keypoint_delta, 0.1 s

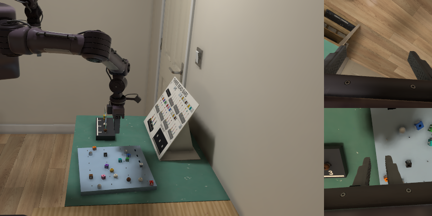R -146 657 1402, 0 100 0, 24 0 -97, 25. L -644 445 1842, 0 100 0, -61 0 79, 110. Base. Camera 764, 3 36 93, 100 -8 0

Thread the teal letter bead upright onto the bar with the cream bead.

R514514445499500500500500500 L500500500500499500500500500 B500500500
